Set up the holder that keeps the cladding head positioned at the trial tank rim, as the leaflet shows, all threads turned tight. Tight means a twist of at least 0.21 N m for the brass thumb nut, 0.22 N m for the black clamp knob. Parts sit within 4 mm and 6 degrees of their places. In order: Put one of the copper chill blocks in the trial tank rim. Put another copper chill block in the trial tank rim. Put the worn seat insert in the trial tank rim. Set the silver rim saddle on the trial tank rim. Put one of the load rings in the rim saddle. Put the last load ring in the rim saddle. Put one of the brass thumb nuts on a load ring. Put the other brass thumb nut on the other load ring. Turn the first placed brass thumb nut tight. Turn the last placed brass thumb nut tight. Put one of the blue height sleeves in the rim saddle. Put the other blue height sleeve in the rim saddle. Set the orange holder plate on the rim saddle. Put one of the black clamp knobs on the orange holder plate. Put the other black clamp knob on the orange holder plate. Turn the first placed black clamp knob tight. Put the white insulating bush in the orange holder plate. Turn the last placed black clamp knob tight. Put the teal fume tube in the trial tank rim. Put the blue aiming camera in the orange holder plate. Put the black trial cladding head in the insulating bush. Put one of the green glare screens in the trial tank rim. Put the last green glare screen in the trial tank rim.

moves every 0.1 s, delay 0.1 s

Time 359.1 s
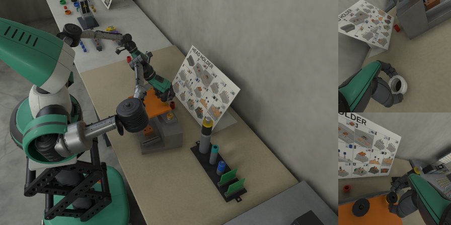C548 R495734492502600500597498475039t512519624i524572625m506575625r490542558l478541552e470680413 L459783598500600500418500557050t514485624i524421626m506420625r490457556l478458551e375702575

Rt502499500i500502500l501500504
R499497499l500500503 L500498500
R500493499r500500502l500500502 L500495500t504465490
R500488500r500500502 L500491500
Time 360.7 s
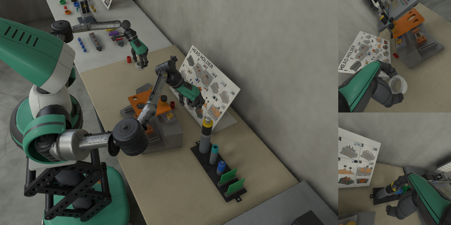C548 R529718459500600500599500486048t515515624i524578625m507578625r490540566l479539560e471678382 L461746567501600501435499576050t515485624i524421626m506420625r490457556l478458551e365696575

R548516453500496500500e499514477 L508480430499514500500e515493501
R543530459500496500500e500518481 L508481430499513500500e520490500
R536541466500496499500e501522486 L508482430499513500500e526489499
R524548476500497499500e501523489 L508482430499514500500
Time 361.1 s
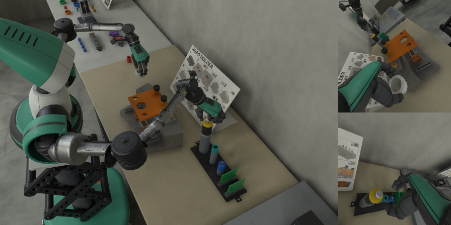C548 R547726441499600500600501492048t515515624i524578625m507578625r490540566l479539560e470685374 L464737539501600501450500586050t515485624i524421626m506420625r490457556l478458551e373692575

R515546485500498499500e501518494 L508483430499514500500
R507542493 L507483431499513500500
R503534497 L507485434499512500500
R500525499 L506491440499511500500
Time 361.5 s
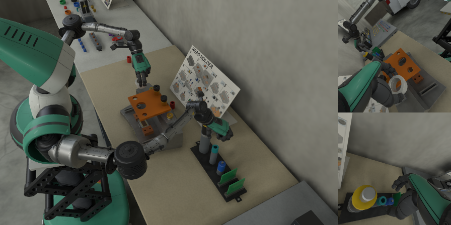C548 R553743435500600499600500494048t515515624i524578625m507578625r490540566l479539560e471691373 L466731511501600501467499594050t515485624i524421626m506420625r490457556l478458551e389687572

R500517500 L505498448499510500500
R500509500 L504508460500508500500e528495490
L503515472500506499500e520498492
L501517485e512502495
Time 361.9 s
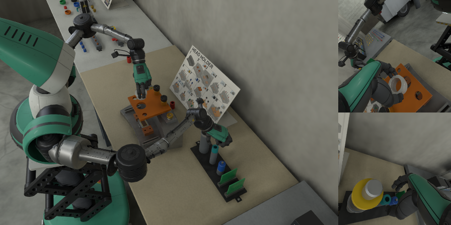C548 R554750435500600500600500494048t515515624i524578625m507578625r490540566l479539560e471693373 L468731492500600501479499598050t515485624i524421626m506420625r490457556l478458551e401685567

L500514494499501500500e504503499
R499499500 L500508499e501503500
L500503500
hold
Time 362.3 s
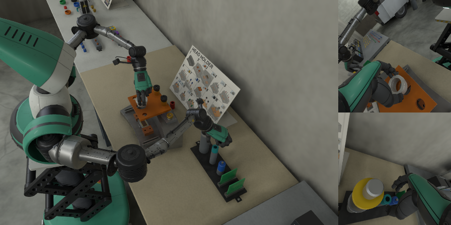C548 R554749435500600500600500494048t515515624i524578625m507578625r490540566l479539560e471693373 L468736489500600500481500598050t515485624i524421626m506420625r490457556l478458551e402686567

hold
hold
R499503501 L499501501500500499500
R499508501501499500500 L497503501
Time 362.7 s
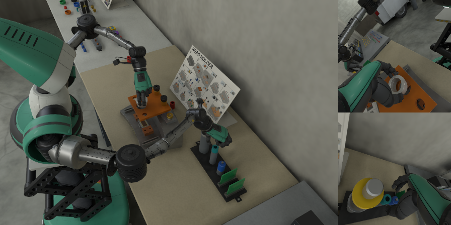C548 R553750435500600500600500494048t515515624i524578625m507578625r490540566l479539560e471693373 L468737489501600500481500598050t515485624i524421626m506420625r490457556l478458551e402686567

R498513501 L496504500
R499515500 L497504500
R499515501 L498504500
R500513500t500503500i500497500m500497500 L499505500
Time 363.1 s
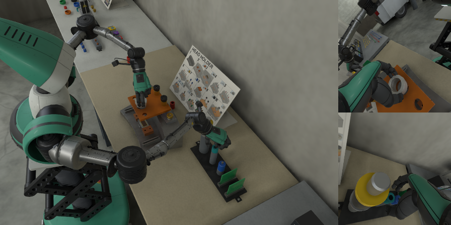C548 R553756435500600500600500495048t515515624i524578625m507578625r490540566l479539560e471696373 L467738489501600500481500598050t515485624i524421626m506420625r490457556l478458551e401687568

R500509500t500508500i500492500m500491500 L500504500
R500507500t500512500i500488500m500488500 L500504500
Rt500511500i500488500m500488500 L500504500
Rt500510500i500489500m500489500 L500504500
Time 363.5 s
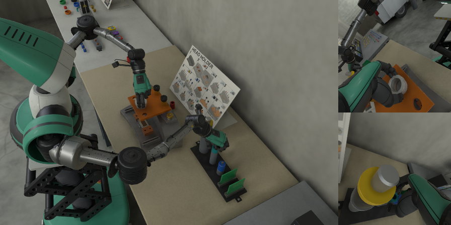C548 R553759435500600500600500495026t515526624i524567626m507567626r490540566l479539560e471698373 L467740489501600500481500598050t515485624i524421626m506420625r490457556l478458551e401687568

Rt500503500i500494500m500500499 L500502500
Rt500506498i499497499m500497498
Rt502521493i498492497m499490495r500500498l501501498
Rt503526491i498489496m499487495r500500497
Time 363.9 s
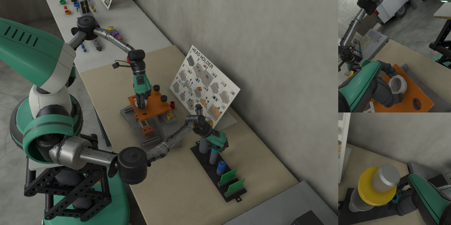C548 R553759435500600500600500495023t515527624i524564626m506566625r490540565l479539559e471697373 L467741489501600500481500598050t515485624i524421626m506420625r490457556l478458551e401688568

Ri498489496l501500497
Rt502525492i498488496m500486495r500500497l500500497
Rt502524492i498488496r500500497
Rr500500497l500500498
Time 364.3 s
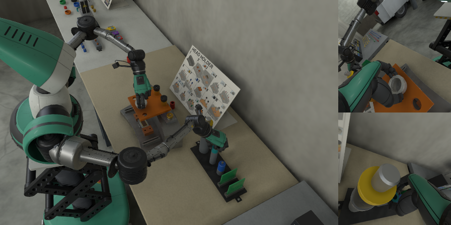C548 R553759435500600500600500495021t516528624i524563625m506565625r490540561l479540556e471697373 L467741489501600500481500598050t515485624i524421626m506420625r490457556l478458551e401688568

Rr500500497l501501498
hold
Rr500501497l500501498 L499500500
L499502500
L500505500
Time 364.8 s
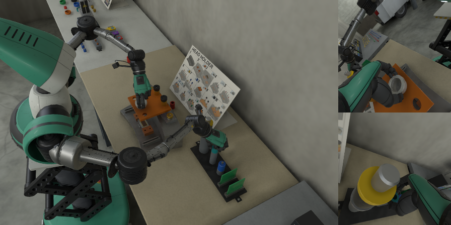C548 R553759435500600500600500495021t516528624i524563625m507565625r490541558l479541553e471697373 L467741489501600500481500598050t515485624i524421626m506420625r490457556l478458551e401688568

Rr500501499l500501498 L500507500
L500507500t503466492i499518497
L499506500t501483497i499509499m500509498
Rr499501499 L500504500t500501500i499500500m500500501
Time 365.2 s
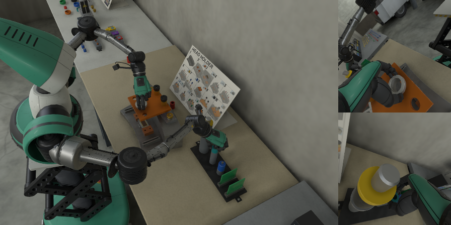C548 R553759435500600500600500495021t516528624i524563625m507565625r490542557l478542551e471697373 L467744489501600500481500598050t515486624i524421626m506420625r490457556l478458551e401689568

L500501500i499499500m500499500
L500498500t500501500i500498500m500498500
L499498500500499500500t500501500i500498500m500498500
L499498500t500502500i500497500m500497500
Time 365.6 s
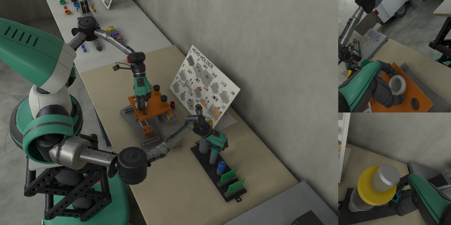C548 R553759435500600500600500495021t516528624i524563625m507565625r490542556l478542551e471697373 L467744489501600500481500598055t515488624i524419626m506418626r490457556l478458551e401689568

Lt500509500i500492500m500492500r500501502l500501501
L500499500t500507500r500502506l501502505
Li500496500m500496500r500502504l500501504
R499499500 L500499500m500500499r500502506l501502504
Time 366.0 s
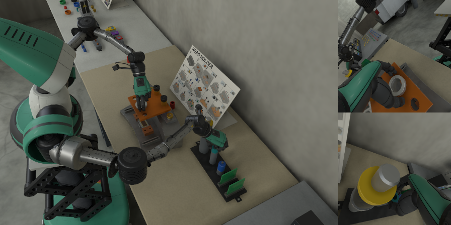C548 R553759435500600500600500495021t516528624i524563625m507565625r490542556l478542551e471697373 L467744489501600500480500598070t515495624i524411626m506410626r490458560l478460555e401689568

R499495500 L500497500t500499500r500501505l501502503
R500489500e500492500 L500493500t500499500m500501500r500501505l501501503
R500481500 L499488500r500500502
R499475500 L499483500r500500501
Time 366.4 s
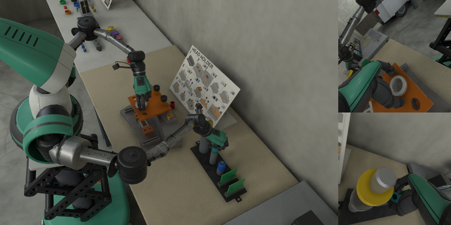C548 R553755435500600500600500495021t516528624i524563625m507565625r490542556l478542551e471695373 L467742489501600500480500598069t515495624i524411626m506411625r490460565l479461558e401688568

R499467500t502526490i498488496m499485494r500501500 L501477501l500500501e499490499
R500460500t502530488i498486495m499484493 L503473505500499500500e498488499
R500452500t503533486i498485494m499482492 L508469513500494500500
R495449500t503534486i497484494m499481492 L513470523500488500500
